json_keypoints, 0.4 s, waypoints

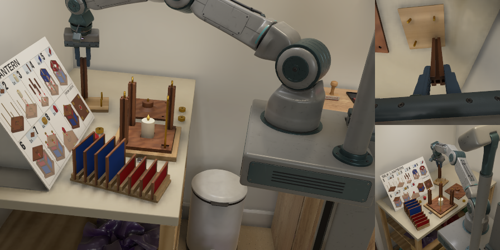R 761 -238 152, 9 -24 -97, 94 35 0, 21. Base. Camera 171 1045 619, 14 -89 -44, -98 -20 8
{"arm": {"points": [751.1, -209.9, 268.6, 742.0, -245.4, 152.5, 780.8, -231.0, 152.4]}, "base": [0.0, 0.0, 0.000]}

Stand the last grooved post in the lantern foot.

{"arm": {"points": [720.3, -186.5, 343.2, 720.7, -218.4, 227.0, 739.6, -211.8, 227.0]}}
